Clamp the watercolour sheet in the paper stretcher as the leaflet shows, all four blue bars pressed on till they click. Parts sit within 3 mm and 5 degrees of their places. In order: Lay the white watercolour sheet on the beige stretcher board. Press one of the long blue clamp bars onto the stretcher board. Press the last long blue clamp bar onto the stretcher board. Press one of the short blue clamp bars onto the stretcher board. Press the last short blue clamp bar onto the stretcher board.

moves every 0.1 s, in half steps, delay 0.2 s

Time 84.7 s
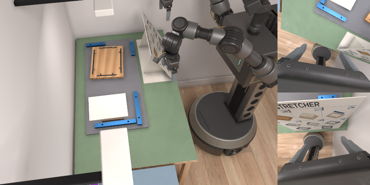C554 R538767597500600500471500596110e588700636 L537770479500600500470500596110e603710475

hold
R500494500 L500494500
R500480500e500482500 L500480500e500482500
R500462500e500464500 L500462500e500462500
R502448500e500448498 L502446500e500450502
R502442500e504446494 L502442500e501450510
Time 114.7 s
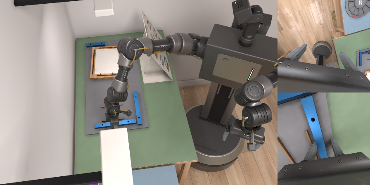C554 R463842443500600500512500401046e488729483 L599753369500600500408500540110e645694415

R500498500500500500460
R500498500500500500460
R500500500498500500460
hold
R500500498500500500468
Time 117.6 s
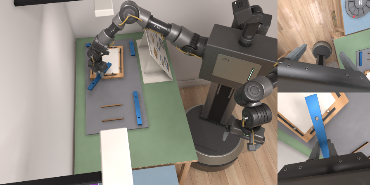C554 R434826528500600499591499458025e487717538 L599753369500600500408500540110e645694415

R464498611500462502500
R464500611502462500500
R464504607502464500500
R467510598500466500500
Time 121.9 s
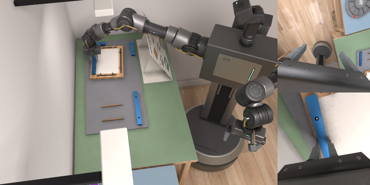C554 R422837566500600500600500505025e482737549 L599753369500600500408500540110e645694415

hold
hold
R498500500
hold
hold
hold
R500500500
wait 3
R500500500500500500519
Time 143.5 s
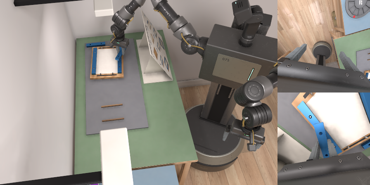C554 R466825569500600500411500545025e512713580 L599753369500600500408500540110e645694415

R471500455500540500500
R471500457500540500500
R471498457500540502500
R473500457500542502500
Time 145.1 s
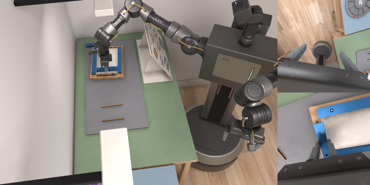C554 R445829537500600501495499600025e492732566 L599753368500600500408500540110e645694415

hold
hold
hold
hold
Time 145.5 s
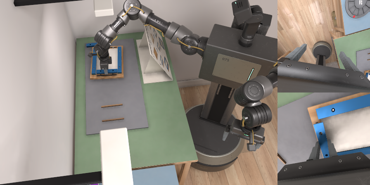C554 R444832537500600501496499600025e491733566 L599753368500600500408500540110e645694415

R496502500498500500500
R494504499
R494508499
R498510500
R500512500
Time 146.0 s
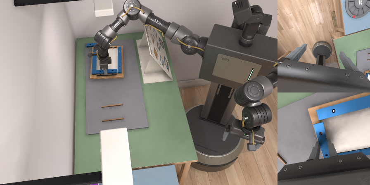C554 R443832537500600500496500600025e491734565 L599753369500600500408500540110e645694415

R502510500
R500510500
R500510500
R500512500
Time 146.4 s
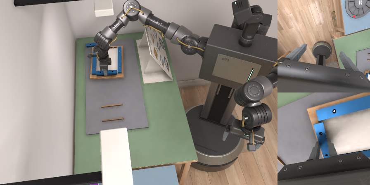C554 R443835537500600500496500600025e490735565 L599753369500600500408500540110e645694415

R502510500
R502510500
R502508500
R500510500
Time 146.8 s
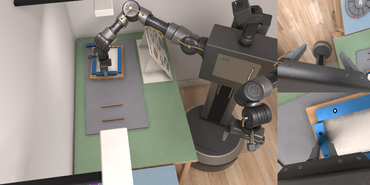C554 R443837537500600500496500600025e490736565 L599753369500600500408500540110e645694415

R500514500
R500518500
R500520500
R500524500
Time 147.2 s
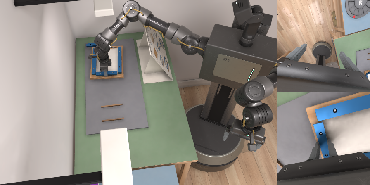C554 R443837537500600500496500600025e489737565 L600753368500600500408500540110e645694415

R500502500
hold
hold
hold
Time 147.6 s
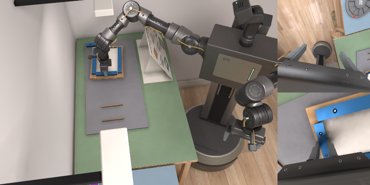C554 R443837537500600500496500600025e490736565 L599753369500600500408500540110e645694415

hold
hold
R502502498500500500519
hold
hold
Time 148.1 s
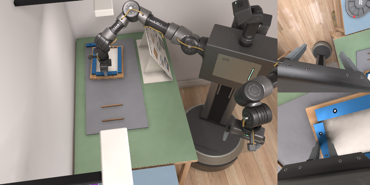C554 R443837537500600500496500600025e490736565 L599753369500600500408500540110e645694415

hold
R500488500
R500458500
R495434513
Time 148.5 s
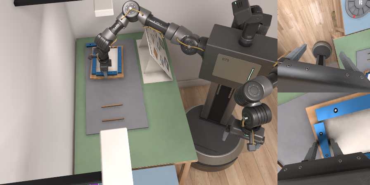C554 R443837537500600500496500600044e490736565 L599753369500600500408500540110e645694415

R487426542499498506500
R478440575499498508500
R469468602497496512500
R463492617498496514500
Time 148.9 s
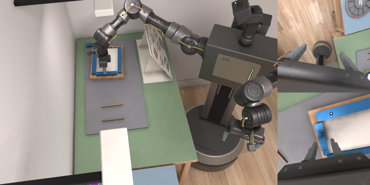C554 R442826541497600500495500600044e494728569 L599753368500600500408500540110e645694415

R461504621498496514500
R461504619500498514500
R461502619500498516500
R461502619500496516503
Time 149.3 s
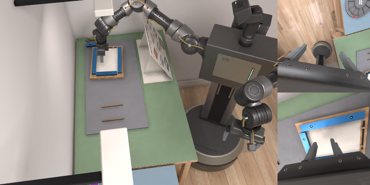C554 R435824563489599498493502600044e499727575 L599753369500600500408500540110e645694415

R461502621500496516500
R461504621500496516500
R461504621500496516500
R463508615500498514500
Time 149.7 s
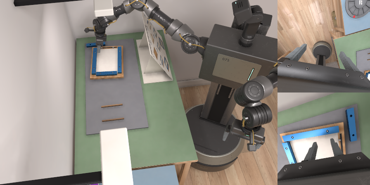C554 R427824587479598497490501600047e501732579 L599753369500600500408500540110e645694415

R468520604500498514500
R473536582501498512500
R483548546
R492548515
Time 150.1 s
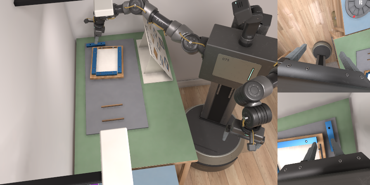C554 R420827608470595495488501599047e499745581 L599753369500600500408500540110e645694415

R498534500
R500516498
hold
hold
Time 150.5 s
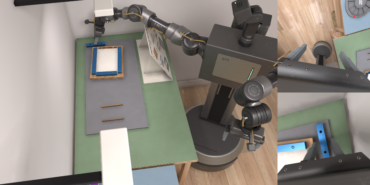C554 R419835612468595496487500599047e497752581 L599753369500600500408500540110e645694415

hold
R502514500
R502528500
R500532500
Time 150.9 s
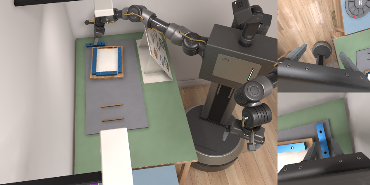C554 R419835612468595496488500599047e497753581 L599753369500600500408500540110e645694415

R498526500
R500516500
R502508500
hold
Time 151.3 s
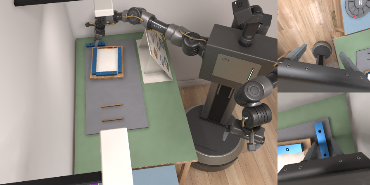C554 R419841612469595496488500599047e497757580 L599753369500600500408500540110e645694415

hold
R500500500500500500460
R500500500500500500460
R500500500500500500460
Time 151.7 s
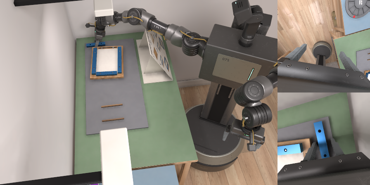C554 R419842612468595496488500599047e497757580 L599753369500600500408500540110e645694415

R502500500500500500460
R502500500500500500470
hold
R500496500
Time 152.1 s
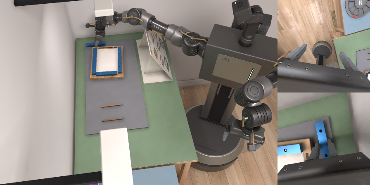C554 R419842612468595496488500599025e497757580 L599753369500600500408500540110e645694415

R500472500
R502442500
R515416494500502500500
R532410480500504500500
R560436461500506500500e563392541
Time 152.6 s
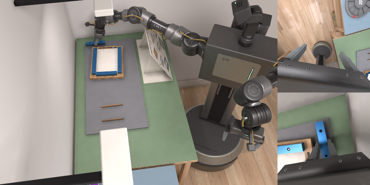C554 R419835612469595496488500599025e498749582 L599753369500600500408500540110e645694415

R582470442498506500500e578406547
R593496435498508500500
R590506439498508500500
R563520457498506498500
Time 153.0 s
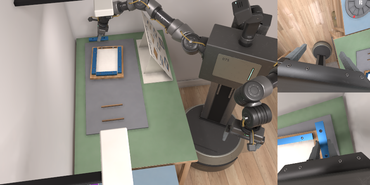C554 R431825604468595498492499600025e512731590 L599753369500600500408500540110e645694416

R534534478
R509532493
R500522500
R500508500
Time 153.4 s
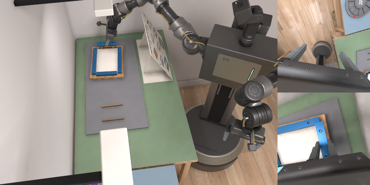C554 R442829597469595498495500600025e518730594 L599753368500600500408500540110e645694416

hold
hold
hold
hold
